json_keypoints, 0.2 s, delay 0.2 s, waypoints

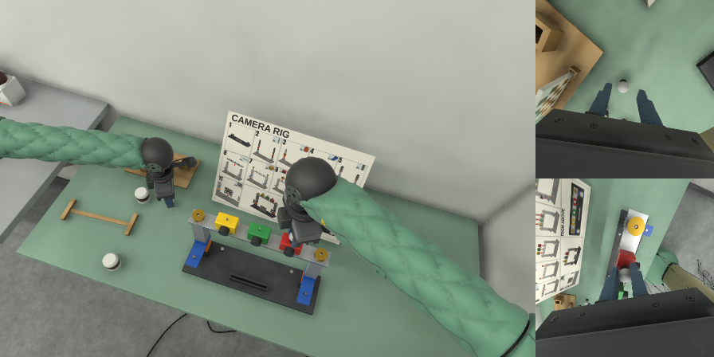R 602 -332 278, -4 -2 -100, -88 -48 4, 20. L 714 57 52, 0 0 -100, -87 -49 0, 44. Base. Camera 270 -313 978, 55 10 -83, 28 -96 8
{"right": {"points": [605.9, -329.6, 397.8, 618.9, -322.3, 277.1, 584.2, -341.4, 278.8]}, "left": {"points": [714.0, 57.3, 172.4, 686.0, 41.0, 52.5, 742.1, 72.6, 52.4]}, "base": [0.0, 0.0, 0.000]}

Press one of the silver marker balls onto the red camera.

{"right": {"points": [605.8, -329.8, 394.9, 614.6, -324.7, 274.4, 588.3, -339.2, 275.6]}, "left": {"points": [714.2, 58.0, 170.0, 686.7, 41.1, 50.0, 742.4, 73.3, 50.0]}, "base": [0.1, 0.1, 0.000]}
